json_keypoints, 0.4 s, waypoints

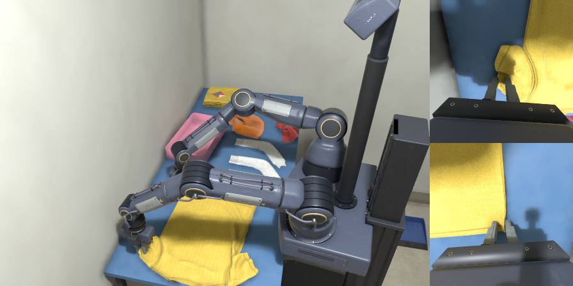R 596 -15 14, 0 0 -100, 100 5 0, 17. L 625 307 16, 0 0 -100, -100 -6 0, 18. Base. Camera 28 1018 1159, 30 -74 -60, -93 -36 -3
{"right": {"points": [595.5, -14.6, 134.2, 577.0, -15.8, 14.1, 614.4, -13.8, 14.2]}, "left": {"points": [625.3, 307.4, 135.7, 606.5, 306.0, 15.6, 644.3, 308.3, 15.7]}, "base": [0.0, 0.0, 0.000]}

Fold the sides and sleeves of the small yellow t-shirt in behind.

{"right": {"points": [590.8, -15.3, 131.0, 574.4, -16.4, 11.0, 607.2, -14.6, 11.0]}, "left": {"points": [619.4, 307.6, 131.9, 603.7, 306.4, 11.9, 635.6, 308.2, 12.0]}, "base": [-0.2, -0.1, 0.000]}
